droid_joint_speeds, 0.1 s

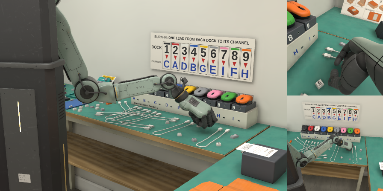R joints 69 15 85 -15 -59 60, 295 -613 22, 37 -19 -91, -47 -88 0, 3, tips 23 40 129, 24 72 130, 8 52 90, -14 49 80. Torso joints 649. Base. Camera -1298 -672 552, 95 20 -24, 21 -98 0

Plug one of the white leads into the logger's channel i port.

[0.00, 0.00, 0.01, 0.00, -0.01, 0.00, 0.97, 0.000, 0.000, 0.000, 0.000, 0.000, 0.000, 0.000, 0.000, 0.000, 0.000, 0.000, 0.000, -0.002, 0.000, 0.000, 0.00]
